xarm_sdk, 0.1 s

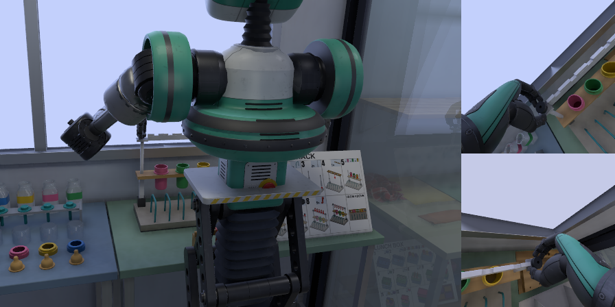R 571 -125 294, 0 -1 -100, 81 -58 1, 24, tips 15 28 124, 24 65 125, 6 68 125, -9 40 61, -21 39 55. L 569 175 292, -1 -1 -100, -98 20 1, 23, tips 15 -28 124, 23 -69 125, 6 -64 124, -9 -40 60, -21 -40 54. Base. Camera -945 391 724, 89 -33 -31, -32 -94 6
right.set_servo_cartesian([570.6, -124.7, 293.7, 179.6, 0.5, 54.5])
right.set_gripper_position(211)
right.move_thumb(14.8, 27.8, 123.5)
right.move_index(23.9, 65.3, 124.6)
right.move_middle(5.8, 68.0, 125.5)
right.move_ring(-9.4, 39.7, 60.6)
right.move_little(-21.2, 39.2, 55.4)
left.set_servo_cartesian([569.3, 175.4, 291.6, 179.7, -0.6, -101.6])
left.set_gripper_position(204)
left.move_thumb(15.0, -28.2, 124.1)
left.move_index(23.4, -68.8, 125.4)
left.move_middle(6.3, -63.6, 124.4)
left.move_ring(-9.3, -39.9, 60.2)
left.move_little(-21.3, -40.4, 54.0)
base.move(0.0, 0.0, 0.0)

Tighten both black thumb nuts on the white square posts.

right.set_servo_cartesian([569.6, -125.6, 293.4, 180.0, 0.6, 78.1])
right.set_gripper_position(274)
right.move_thumb(14.8, 22.8, 123.5)
right.move_index(23.9, 69.3, 124.6)
right.move_middle(5.8, 72.0, 125.5)
right.move_ring(-9.4, 39.7, 61.6)
right.move_little(-21.0, 39.2, 55.7)
left.set_servo_cartesian([569.5, 174.4, 291.3, 179.7, -0.6, -78.1])
left.set_gripper_position(281)
left.move_thumb(16.0, -22.2, 124.1)
left.move_index(23.4, -73.8, 125.4)
left.move_middle(6.3, -69.6, 124.3)
left.move_ring(-9.4, -40.0, 60.4)
left.move_little(-21.3, -40.4, 55.0)
base.move(0.0, 0.1, 0.0)
